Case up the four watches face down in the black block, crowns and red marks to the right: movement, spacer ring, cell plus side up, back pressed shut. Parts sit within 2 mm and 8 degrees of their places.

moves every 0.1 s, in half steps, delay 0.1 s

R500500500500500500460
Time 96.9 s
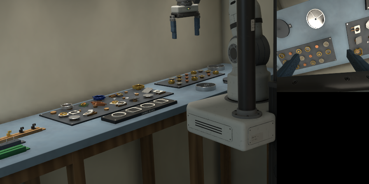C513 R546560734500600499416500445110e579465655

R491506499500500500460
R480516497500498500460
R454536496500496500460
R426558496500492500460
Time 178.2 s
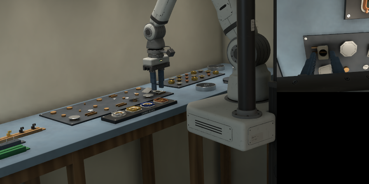C513 R513608706501600499430500429032e553474667

R500512500
R500514500
R500512500
hold
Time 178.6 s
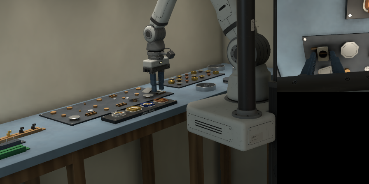C513 R513610706501600499430500429032e552475668

R499504498
hold
hold
R500498500500500500492
hold
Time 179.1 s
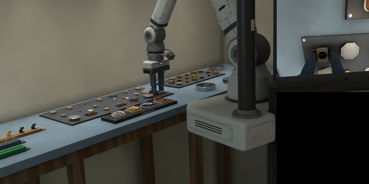C513 R513611706501600499430500429032e551476669

hold
hold
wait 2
R500484500
R501470497
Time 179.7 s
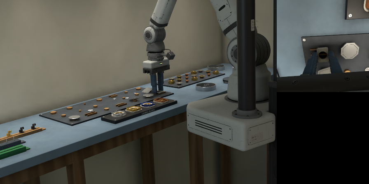C513 R513610706501600499430500429026e551476669

R503462484
R503466467
R501476435500502500500
R503486407
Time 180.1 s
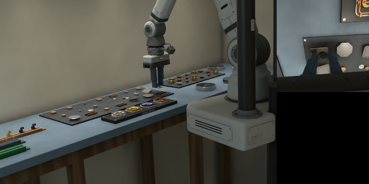C513 R513603702501600499430500429026e556471661

R505496389500502500500
R505504389
R503512401498502501500
R504516413
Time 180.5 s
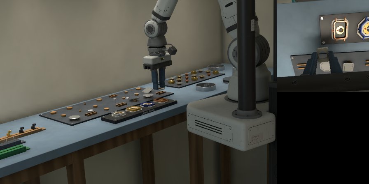C513 R514603683501600500429501430026e559468652

R502516437
R500514461
R500510483
R500506494
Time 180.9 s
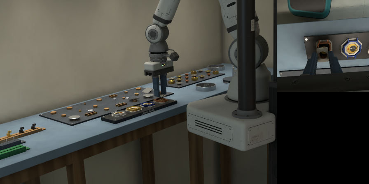C513 R514606669501600500428500430026e558467648

hold
hold
hold
R500504500
R500508500500502500500
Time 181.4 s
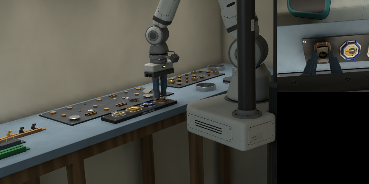C513 R514606668501600499428500430026e557468648

R500510500
R500508500
hold
hold
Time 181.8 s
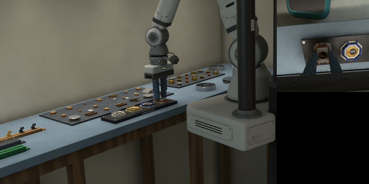C513 R514608668501600499428500431026e556468649

hold
R500500500500500500505
hold
hold
hold
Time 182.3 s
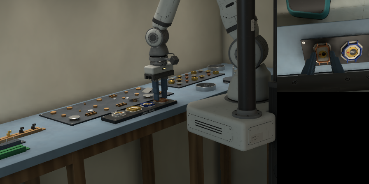C513 R514608668501600499428500431031e555468649

R502494499
R502482499
R497474508500506500500
R489472521500516500500
